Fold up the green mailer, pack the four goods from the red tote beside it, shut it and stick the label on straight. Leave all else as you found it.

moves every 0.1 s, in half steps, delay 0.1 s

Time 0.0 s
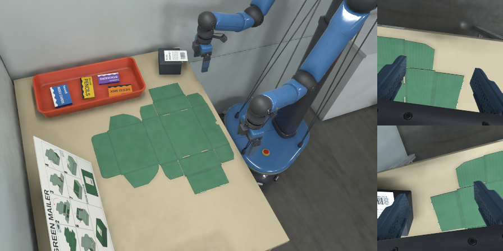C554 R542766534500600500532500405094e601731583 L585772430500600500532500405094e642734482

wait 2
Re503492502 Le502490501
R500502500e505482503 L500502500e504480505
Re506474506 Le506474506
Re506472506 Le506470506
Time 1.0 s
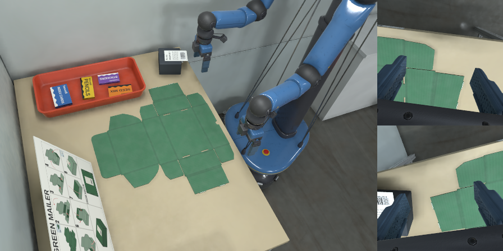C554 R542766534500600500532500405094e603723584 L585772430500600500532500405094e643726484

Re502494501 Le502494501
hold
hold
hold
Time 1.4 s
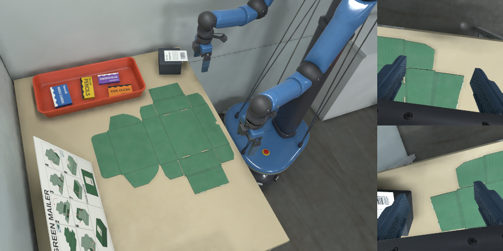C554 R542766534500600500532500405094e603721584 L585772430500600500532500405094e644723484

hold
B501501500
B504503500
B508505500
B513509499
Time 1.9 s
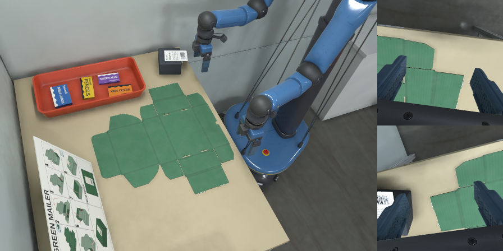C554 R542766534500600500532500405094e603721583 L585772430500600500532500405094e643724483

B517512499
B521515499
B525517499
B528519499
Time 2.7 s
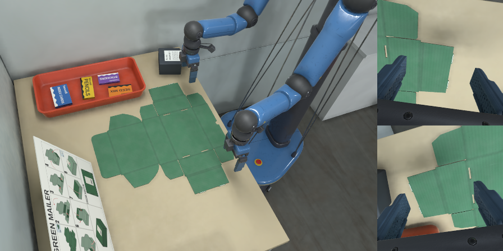C554 R527766515500600500532500405094e588721564 L569772410500600500532500405094e628724463

B535524499
B535523498
B533523498
B531522499
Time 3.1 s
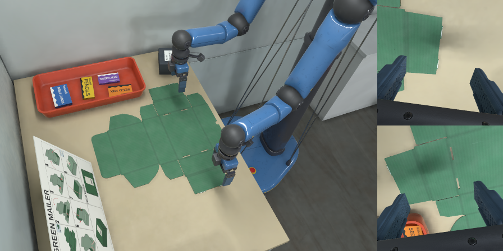C554 R515766500500600500531500405094e577721549 L557772395500600500531500405094e616724449

B529520499
B526518499
B523516499
B520513499
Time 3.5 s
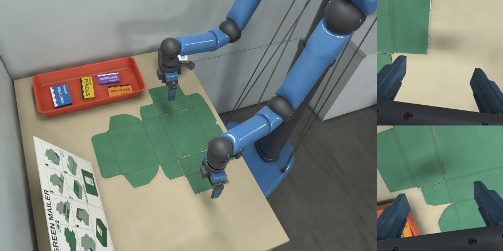C554 R506766488500600500531500405094e568721537 L547772383500600500531500405094e607724436

B515510500
B510508500
B506504500
hold
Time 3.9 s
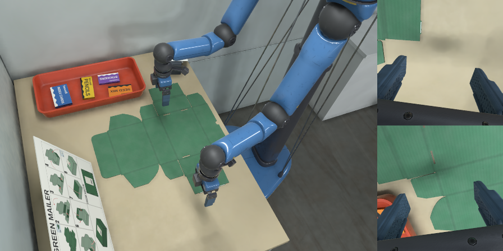C554 R500766481500600500531500405094e563721530 L542772377500600500531500405094e602724430

hold
hold
hold
hold
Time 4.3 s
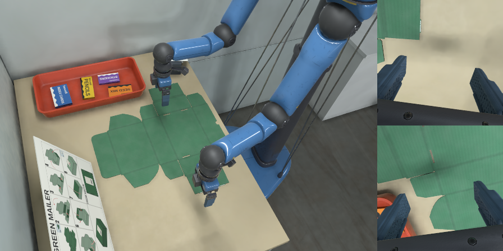C554 R500766481500600500531500405094e562721530 L542772377500600500531500405094e601724429

hold
R474516526502498501469 L475508532498498499470
R449532555503494502460 L449516565497494498460
R438536568504492500460 L440518580497492498460
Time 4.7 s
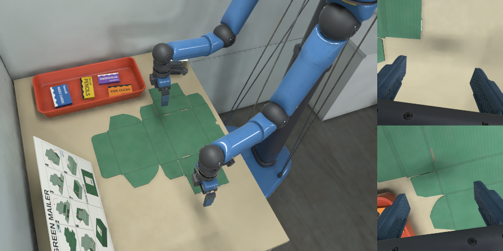C554 R498767483499600501532501405094e561721531 L540773379500600500532500405094e601724430

R439538566504494500460 L439518577496494500460
R446542558503494502460 L443526571496494500500
R453548548503494502460 L453534560498494499460
R468558532503496502460 L468548543500496500460
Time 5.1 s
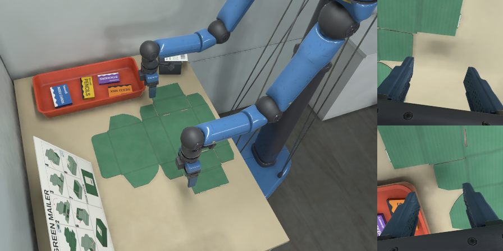C554 R485776498499600504537504407057e556719534 L527777396502600496536496407067e596724436

R483568520502498501460 L480562525499498502460
R492576509501500503462 L493576512500500500460
R499574502 L498578503500500500467
R503546499 L502550501
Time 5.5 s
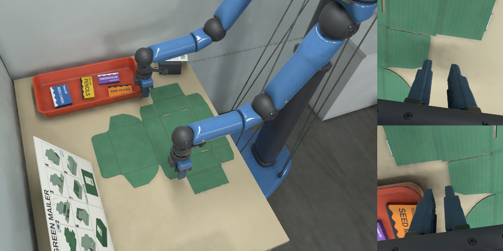C554 R480791503498600505538505408010e552717534 L522791402503600495538495408018e593722437

R500514500
hold
L500498500
hold
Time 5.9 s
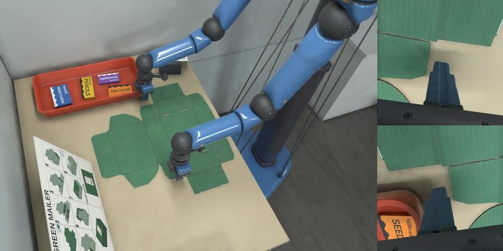C554 R480797503498600505538506408000e551717534 L522797402502600495538495408000e592722437

hold
R501522498 L499520502
R501542498 L498540503
R502538497 L498538506
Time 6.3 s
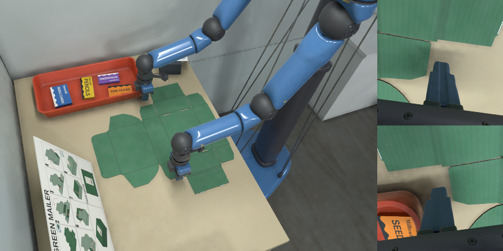C554 R480799503498600505538506408000e550716534 L522799403502600495538495408000e592722437

R502524494 L496524507
R505512492 L496512510
R507506488498500499500 L495502511
R506506490499500497500 L496496510
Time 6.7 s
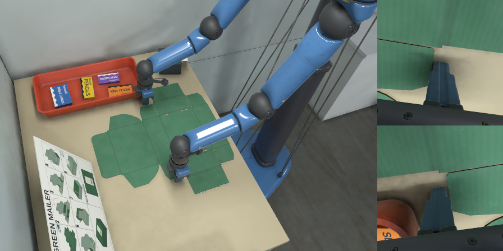C554 R481804502497600505538506408000e547714532 L521805404502600495538494408000e589721437

R504506493 L497486505
L496472507
L494462510
R503506495 L492456516
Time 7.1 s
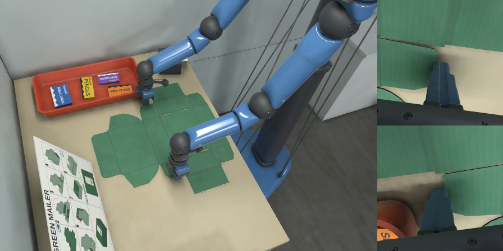C554 R481804501498600506538506408000e547714531 L521801405502600495538494408000e591722438

L489452524
R502506497 L484456533
R501506498 L483462539503500502500
R500506500 L480476542507500504500
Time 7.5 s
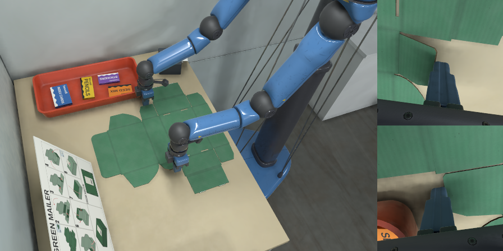C554 R481805501498600506538506408000e547714531 L519791410502600494538494408000e592722440

L479490544511500505500
L477506552
L474518557
L474526559
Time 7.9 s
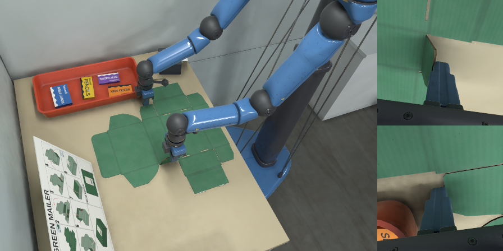C554 R481805501498600505538505408000e547714532 L515788419500600500538500408000e591722442

L474532557
L478544545
L484550533
R502506497 L490548520
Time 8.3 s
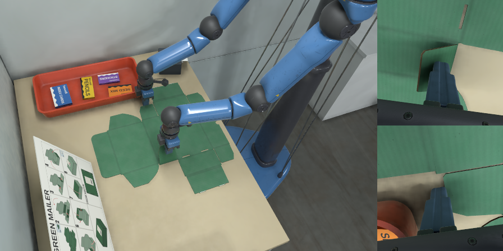C554 R481805501498600505538505408000e547714532 L510797432500600500538500408000e586720446

R503504492 L495542511
R503496492 L498524503
R503488492
R505474489
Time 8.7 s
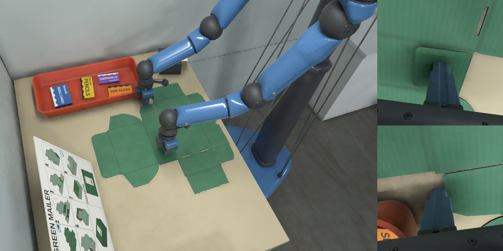C554 R481804501498600505538506408000e547714531 L509802434500600499538500408000e584719446

R507464485
R508458479
R511454471
R514456464
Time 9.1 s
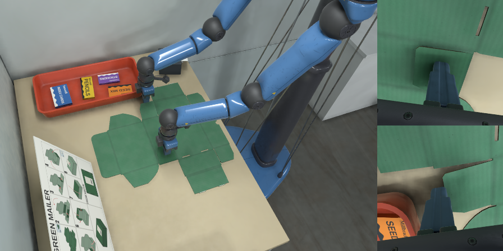C554 R482796500498600506538506408000e551716532 L509802434500600500538500408000e584719446

R518464457
R519478455493500496500
R518494452489500495500
R521512447490498496500
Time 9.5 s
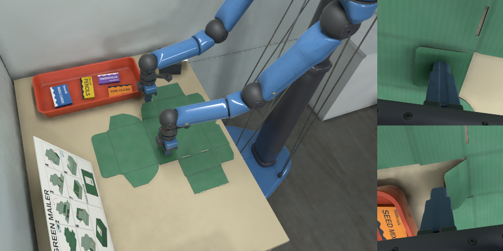C554 R485787492498600504538504407000e553717530 L509802434500600500538500408000e583719446

R523520441
R524526439
R523534441
R518544452 L500512500
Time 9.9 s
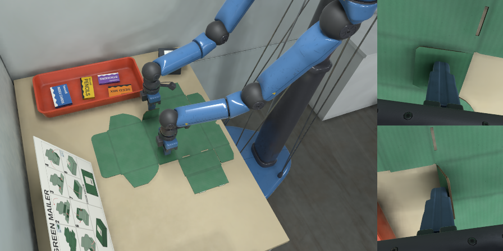C554 R490791480500600500539500408000e553715525 L509802434500600500538500408000e584719446

R511550467
R506550480
R502542489
R500524496
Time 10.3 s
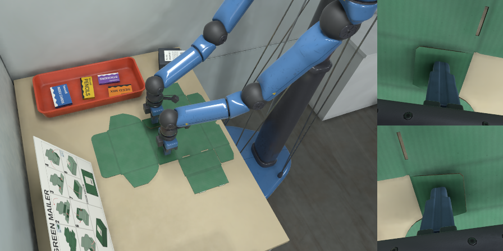C554 R493801472500600500539500408000e549710518 L509802434500600500538500408000e584719446

hold
hold
R497486501 L501484498
R497456505 L503454495
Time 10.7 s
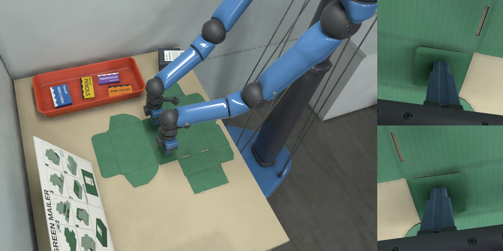C554 R494802472500600500539500408000e548708517 L509802434499600499538500408000e583719446

R498428511 L505428492
R506412520 L518412490
R515414536 L536414487
R525438554503500499500 L557438481498500499500
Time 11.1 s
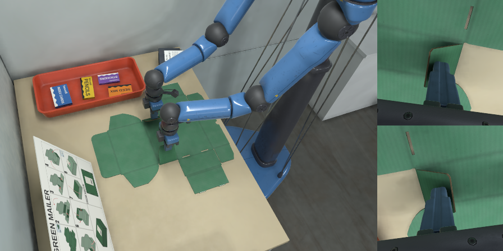C554 R493789473500600500538500408000e554715523 L510789432500600500538500408000e589722446

R532466572504500500500 L574466473497500498500
R538484586506500502500 L589486468495500497500
R544498592506500502500 L596498468495500497500
R549504590 L600506473
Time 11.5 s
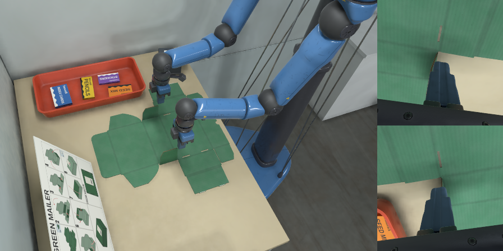C554 R500780488499600502539502408000e565723534 L525780427500600498538498408000e603727447

R557510586504500500500 L601512483497500498500
R564520578 L599520494
R568528569 L596528502
R568532564 L594534505
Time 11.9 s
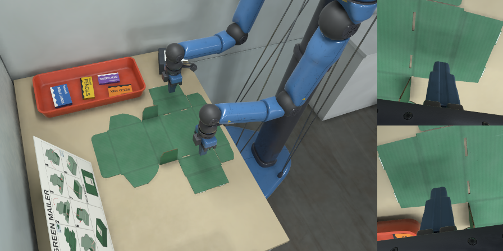C554 R512783506498600504539505408000e580729546 L547783423501600496538496408000e621731451

R571534564 L595536508
R571536564 L595536508
R562542556 L581540506
R543554537 L556554505
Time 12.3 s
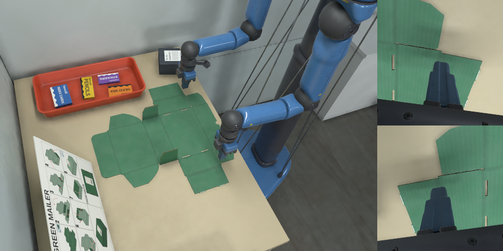C554 R528790520498600505538505408000e598731557 L567790424501600496538496408000e640730458

R523550519 L529552502
R507528507 L509528501
L500506500
hold
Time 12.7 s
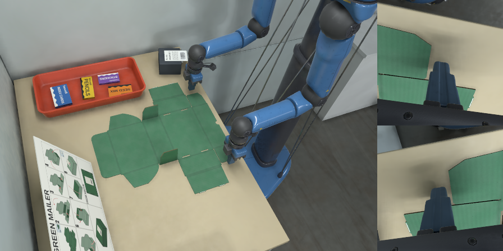C554 R534799525498600505539505408000e604730561 L575800425501600496538495408000e646728462

hold
hold
hold
R500498500
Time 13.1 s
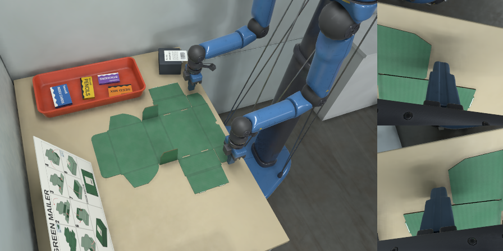C554 R534799525498600505538505408000e604730561 L575799425501600495538495408000e646728462

hold
hold
hold
R502500501
